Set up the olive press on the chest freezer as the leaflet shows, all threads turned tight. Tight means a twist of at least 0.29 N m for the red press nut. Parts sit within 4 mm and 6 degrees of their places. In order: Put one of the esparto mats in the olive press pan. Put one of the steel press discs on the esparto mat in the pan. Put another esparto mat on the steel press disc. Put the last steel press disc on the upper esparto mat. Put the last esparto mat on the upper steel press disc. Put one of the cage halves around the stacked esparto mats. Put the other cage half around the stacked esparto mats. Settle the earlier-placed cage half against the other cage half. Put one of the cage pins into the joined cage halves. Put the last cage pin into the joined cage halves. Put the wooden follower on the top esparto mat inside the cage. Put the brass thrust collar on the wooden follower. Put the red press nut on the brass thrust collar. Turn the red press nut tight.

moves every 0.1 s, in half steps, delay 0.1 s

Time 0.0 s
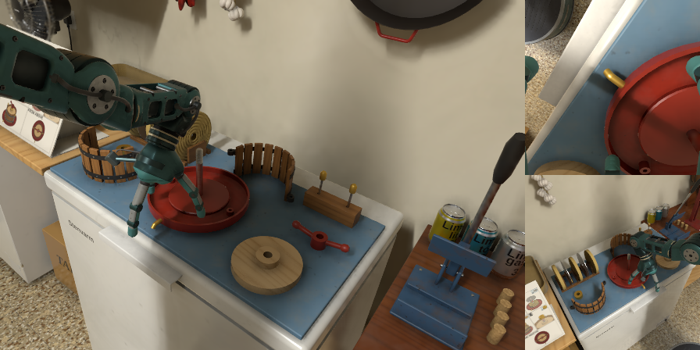C533 R460634419500600500550500587148t500416653i573542653m427542653e444551378

hold
R498500516507510497500t500506500i495497500m505497500
R497498543521528493500t500512500i490494500m510494500
R492494551527540493500t500511500i490494500m510494500
R484488544525544493500t500509500i491495500m509495500
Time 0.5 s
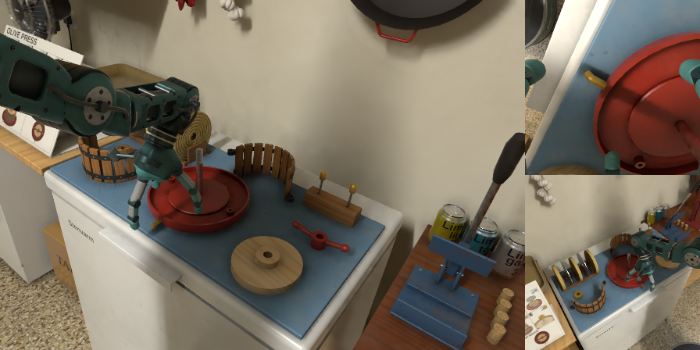C533 R459634425504599509561490578134t500425653i565538653m435538653e443554376

R478482535528544494500t500506500i491495500m509495500
R477478532533542495500t500505500i491495500m509495500
R475474524536542493500t500505500i491495500m509495500
R475468517539542494500t500507500i491495500m509495500
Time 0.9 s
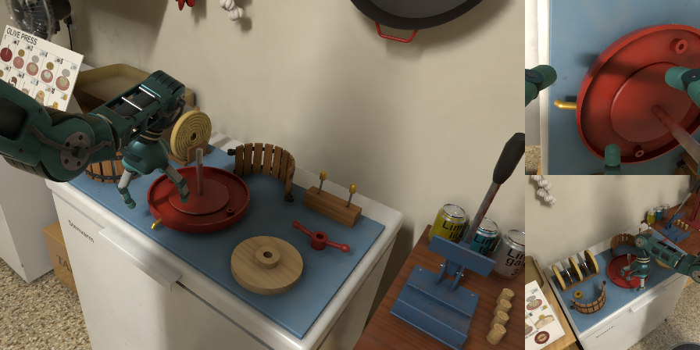C533 R455629433514595528582473551112t500433653i554531653m446531653e438567367

R473464509539540494500t500508500i491495500m509495500
R472458506539540494500t500508500i490494500m510494500
R471454499540540496500t500508500i490494500m510494500
R470452496541538495500t500508500i490494500m510494500
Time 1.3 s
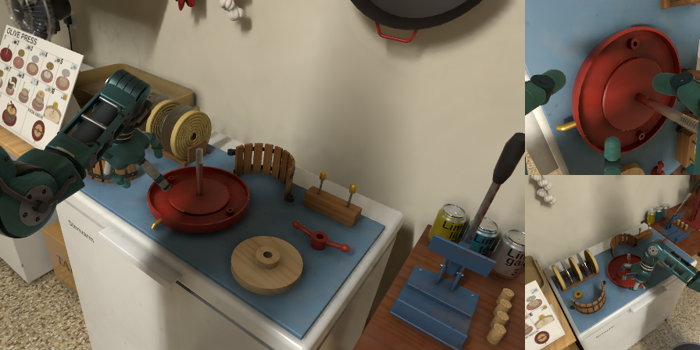C533 R449621436530583547591460513089t500443653i543525653m457525653e429579352

R469452494541538495500t500508500i489494500m511494500
R468450492542538497500t500509500i489494500m511494500
R469448489544536496500t500512500i495497500m505497500
R468448487544534496500t500512500i495497500m505497500
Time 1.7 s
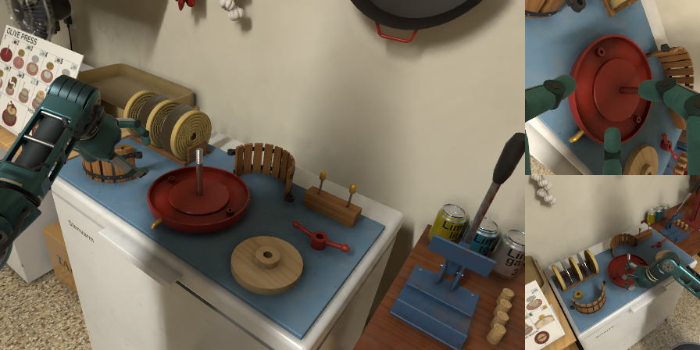C533 R443610434547566559588460474063t500453653i531518653m469518653e421585336

R470452487540532498500t500513500
R475456487537530499500t500505499i491495498m509495498
R483470492526520500500t500515495i479488491m521488491
Rt500505499i496498499m504498499
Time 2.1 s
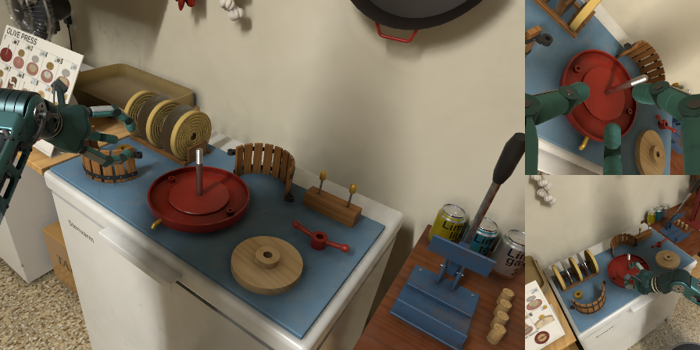C533 R438599432562548562578471445044t500466652i525514652m475514652e416588324

Rt500500501i506504502m494504502
hold
hold
hold
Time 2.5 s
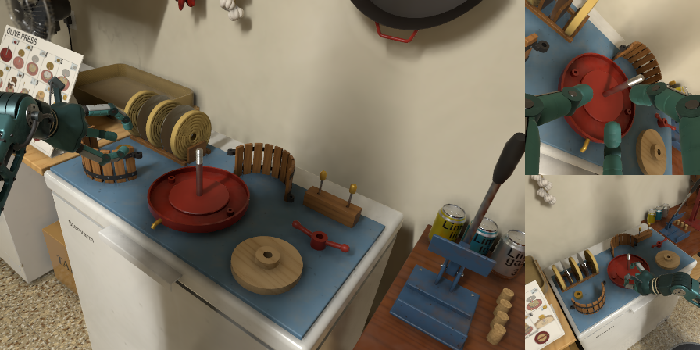C533 R437598432563546563577472443043t500469652i525515652m475515652e416588323

B501500500
B509500503
B522500507
R502502506500500500500 B537500512
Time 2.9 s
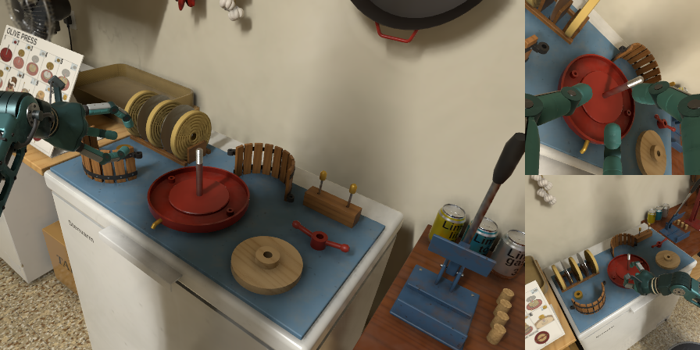C533 R437598433563546563577472443046t500469652i527515652m473515652e416588324

B548501515
B556501518
B559501518
R500500500 B558501517
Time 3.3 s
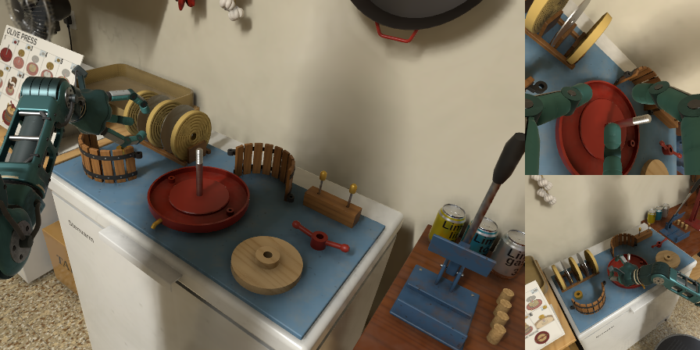C533 R442598454560546566580472447046t500469652i527515652m473515652e424588341

B551501516
B541501513
B529500509
B515500503
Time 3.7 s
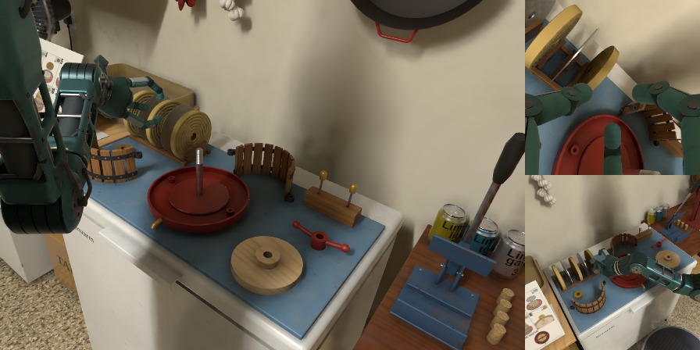C533 R445599474557546568582472451046t500469652i527515652m473515652e433588362

hold
hold
hold
hold
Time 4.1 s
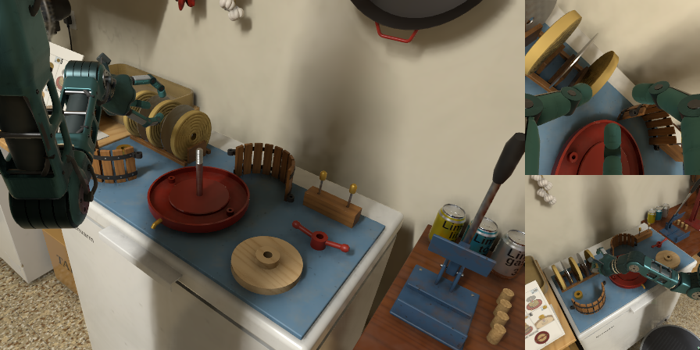C533 R445598475557546569582472451046t500469652i527515652m473515652e434588365

hold
R483510526498502507500
R459514544498504513500
R440518561498504520500
